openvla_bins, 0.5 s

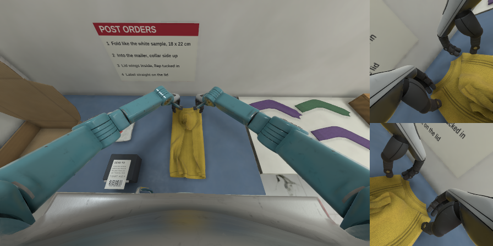R 89 -88 758, 0 56 83, -24 -81 54, 27, tips 15 26 124, 21 68 125, 4 68 125. L -55 -90 761, 0 56 83, -28 80 -54, 27, tips 15 -26 125, 21 -68 126, 4 -68 126. Base. Camera 619, 0 -56 -83

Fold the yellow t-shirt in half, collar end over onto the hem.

127 135 136 128 128 128 72 128 128 128 128 128 128 128 128 128 128 135 136 128 128 128 71 128 128 128 128 128 128 128 128 128 128 128 128
